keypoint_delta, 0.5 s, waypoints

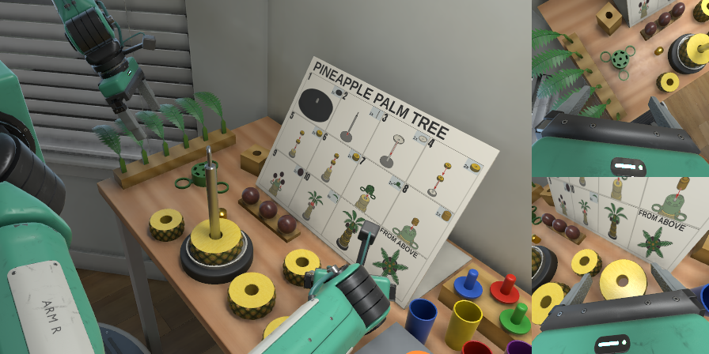R 141 667 568, 12 68 72, 99 0 -16, 110. L -252 563 925, 40 92 -3, -7 0 -100, 110. Camera 727, 0 61 79, 100 0 0

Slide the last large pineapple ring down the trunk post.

R500538499500500500501499501 L500500500500500495500500504
